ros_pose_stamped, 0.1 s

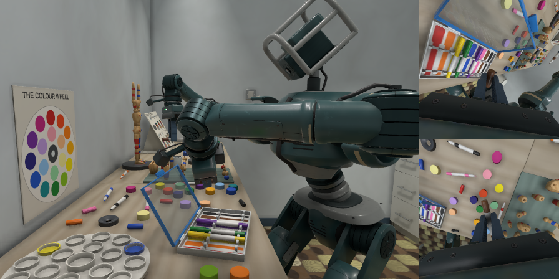R 341 -379 202, 5 10 -99, -1 -99 -10, 11. L 415 30 152, -41 -56 -72, -25 -70 67, 14. Base. Camera 720 593 331, -48 -87 -13, -87 48 1
right_pose: {position: {x: 0.3410, y: -0.3786, z: 0.2018}, orientation: {x: -0.998, y: 0.005, z: -0.024, w: 0.052}}
right_gripper: {position: 0.0110}
left_pose: {position: {x: 0.4148, y: 0.0299, z: 0.1518}, orientation: {x: 0.908, y: -0.192, z: -0.151, w: 0.339}}
left_gripper: {position: 0.0135}
base: {forward: 0.0000, left: 0.0000, turn_left: 0.000}

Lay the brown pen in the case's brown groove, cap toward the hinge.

right_pose: {position: {x: 0.3307, y: -0.3182, z: 0.1998}, orientation: {x: -0.979, y: -0.193, z: -0.040, w: 0.062}}
right_gripper: {position: 0.0000}
left_pose: {position: {x: 0.4170, y: 0.0214, z: 0.1540}, orientation: {x: 0.901, y: -0.198, z: -0.156, w: 0.353}}
left_gripper: {position: 0.0003}
base: {forward: -0.0001, left: 0.0001, turn_left: 0.000}
